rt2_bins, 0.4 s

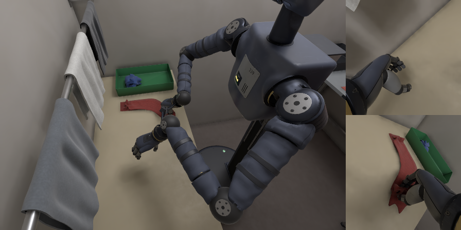R 396 -199 818, 0 0 -100, 62 -79 0, 17, tips 15 30 125, 21 62 126, 4 62 125, -13 58 122, -28 64 109. L 519 80 914, 0 0 -100, -100 3 0, 52, tips 15 -13 124, 21 -80 125, 4 -80 125, -13 -81 122, -27 -83 109. Base. Camera 463 497 1636, -9 -64 -76, -99 14 0

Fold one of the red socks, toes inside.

0 130 125 127 128 128 128 253 128 133 128 128 122 128 128 123 128 128 122 128 128 122 128 128 128 128 128 128 128 117 128 128 128 128 128 128 128 128 128 128 128 128 128 128 128 128 128 128
